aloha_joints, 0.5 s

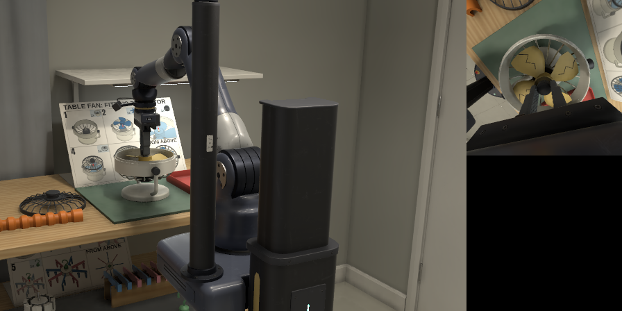R joints -3 46 59 0 75 100, 618 33 999, 0 0 -100, 99 -12 0, 27. Torso joints 508. Base. Camera -1064 634 1416, 85 -46 -24, -47 -88 3
[-0.058, 0.805, 1.024, 0.002, 1.315, 1.748, 0.24, 0.508, 0.000, 0.000, 0.000]

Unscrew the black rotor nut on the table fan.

[-0.056, 0.809, 1.025, 0.006, 1.308, 0.639, 0.00, 0.508, 0.000, 0.000, 0.000]
